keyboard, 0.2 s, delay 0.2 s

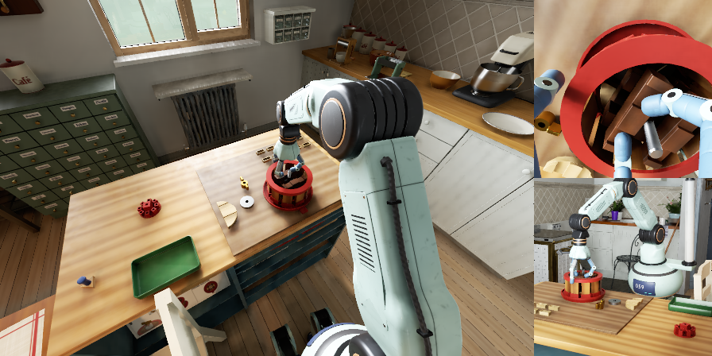R 71 555 553, 0 100 0, 50 0 -87, 69, tips 0 -71 147, 24 14 134, -24 14 134. Base. Camera 664, 0 73 68, 100 0 0

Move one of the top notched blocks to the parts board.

> x19 index -2 -1 -1 middle 2 -2 -1
